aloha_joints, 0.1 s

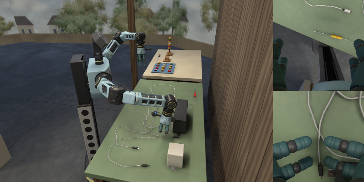R joints -41 105 27 80 -73 87 107, 405 -526 46, -17 6 -98, 34 94 -1, 16, tips 19 -17 108, 19 16 108, -19 16 108, -19 -16 108. L joints 136 37 -104 102 -51 97 -27, 393 119 276, 0 0 -100, 0 -100 0, 112, tips 19 66 131, 19 -66 131, -19 -66 131, -19 66 131. Torso joints 637. Base. Camera 130 -1472 853, 12 88 -47, 99 -16 -5
[2.377, 0.637, -1.815, 1.782, -0.895, 1.694, -0.463, 1.00, 0.019, 0.066, 0.131, 0.019, -0.066, 0.131, -0.019, -0.066, 0.131, -0.019, 0.066, 0.131, -0.712, 1.840, 0.465, 1.403, -1.273, 1.519, 1.869, 0.14, 0.019, -0.017, 0.108, 0.019, 0.016, 0.108, -0.019, 0.016, 0.108, -0.019, -0.016, 0.108, 0.637, 0.000, 0.000, 0.000]

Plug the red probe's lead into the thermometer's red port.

[2.377, 0.637, -1.815, 1.782, -0.895, 1.694, -0.463, 1.00, 0.019, 0.066, 0.131, 0.019, -0.066, 0.131, -0.019, -0.066, 0.131, -0.019, 0.066, 0.131, -0.841, 1.890, 0.460, 1.356, -1.217, 1.399, 1.844, 0.12, 0.019, -0.015, 0.109, 0.019, 0.015, 0.108, -0.019, 0.015, 0.108, -0.019, -0.016, 0.108, 0.637, 0.000, 0.000, 0.000]
